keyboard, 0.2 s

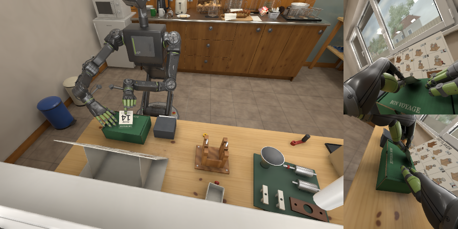R -418 698 652, 10 99 -6, 80 -12 -59, 30, tips 55 104 74, 27 143 97, 5 154 101, -18 145 98, -40 123 85. L -274 617 632, 1 63 -77, -34 73 59, 0, tips 16 -38 124, 18 -49 124, 6 -45 63, -10 -43 56, -22 -42 51. Base. Camera 756, -1 71 70, 100 2 0

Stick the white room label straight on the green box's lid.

R> x15 L> r5 s2
